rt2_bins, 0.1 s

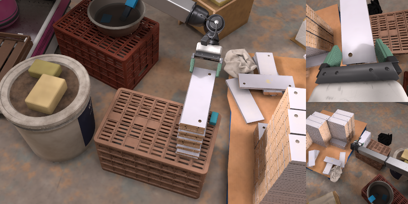R 351 1120 489, 83 -6 -56, -8 -100 0, 89. Camera 1223 1069 1455, -58 -10 -81, -17 99 0

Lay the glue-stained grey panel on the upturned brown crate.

0 128 128 127 128 128 128 52
